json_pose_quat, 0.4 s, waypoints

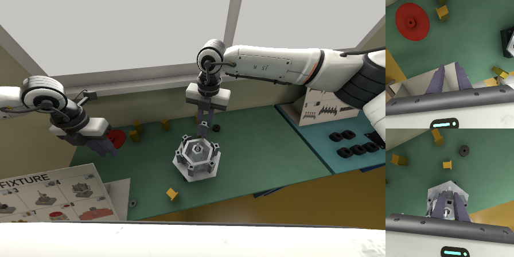R 472 -40 207, 0 0 -100, -30 -95 0, 21. L 363 315 175, 0 0 -100, 0 -100 0, 31. Base. Head 1 52. Camera 145 1 603, 62 1 -79, 2 -100 0
{"right": {"position": [0.472, -0.040, 0.207], "rotation": [0.001, -0.988, 0.152, -0.001], "gripper": 0.021}, "left": {"position": [0.363, 0.315, 0.175], "rotation": [0.000, -1.000, 0.001, 0.000], "gripper": 0.031}, "base": [0.000, 0.000, 0.000], "head": [0.016, 0.907]}

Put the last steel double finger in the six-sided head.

{"right": {"position": [0.472, -0.040, 0.191], "rotation": [0.000, -0.988, 0.154, 0.000], "gripper": 0.000}}
